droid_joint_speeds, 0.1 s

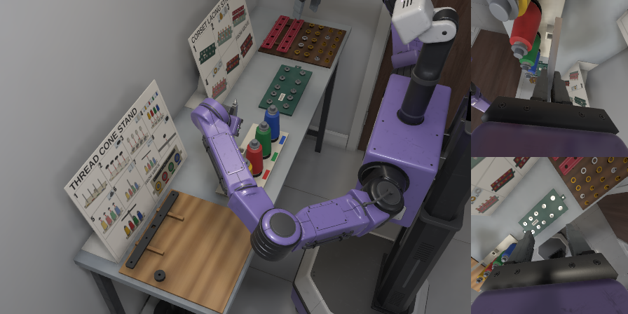R joints 148 62 69 96 -9 -149 -58, 445 -360 311, 15 -9 -99, -49 -87 0, 64. L joints 109 54 86 99 108 84 109, 506 111 187, 0 -66 -75, 100 0 0, 13. Torso joints 584. Base. Camera 124 988 1131, 26 -61 -75, -92 -39 0

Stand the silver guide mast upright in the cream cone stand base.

[0.00, -0.01, 0.00, 0.00, 0.00, 0.00, 0.00, 0.32, -0.31, 0.07, 0.17, 0.20, 0.37, -0.57, 0.07, 1.00, 0.000, 0.000, 0.000, 0.00]
